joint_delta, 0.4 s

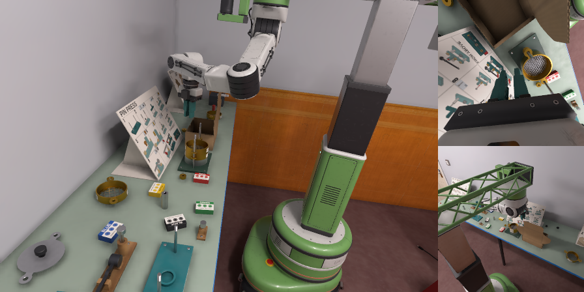R joints -100 70 103 127 -66 -93 -111, 580 161 197, 0 0 -100, -99 15 0, 16. Torso joints 536. Base. Camera 109 1141 586, 27 -85 -44, -93 -35 10

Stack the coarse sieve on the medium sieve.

R656499503508501502591500 B500500500
